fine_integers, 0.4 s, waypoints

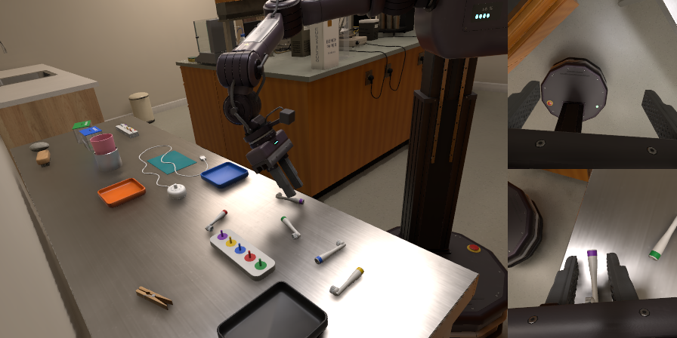R 432 -519 41, 20 46 -86, 92 -40 0, 30. L 503 -99 296, 0 0 -100, 0 -100 0, 110. Camera 1079 -501 417, -88 -14 -45, -10 99 -11
43192,-51911,4055,-23248,-15289,-6231,3008,50301,-9912,29587,-31400,-1,15,11000

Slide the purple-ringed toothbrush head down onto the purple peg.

43184,-51900,1629,-23321,-15294,-6259,3008,50345,-9931,29571,-31410,-5,4,11000
